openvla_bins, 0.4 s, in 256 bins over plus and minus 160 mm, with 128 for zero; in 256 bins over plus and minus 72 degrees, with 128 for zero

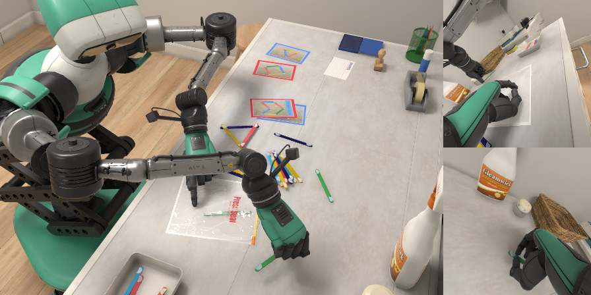R 141 218 940, 3 73 68, 64 51 -58, 0, tips 18 35 106, 19 55 108, 6 44 67, -10 41 60, -21 40 54. L -64 101 1111, 2 87 48, -21 -47 86, 0, tips 32 -78 94, 29 -110 121, 6 -40 64, -10 -38 58, -22 -38 55. Camera 821, 2 -74 -68

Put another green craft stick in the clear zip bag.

146 95 139 132 171 145 1 128 128 128 128 128 128 128 128 128 128 128 128 128 128 128 128 128 128 128 128 128 0 128 128 128 128 128 128 128 128 128 128 128 128 128 128 128
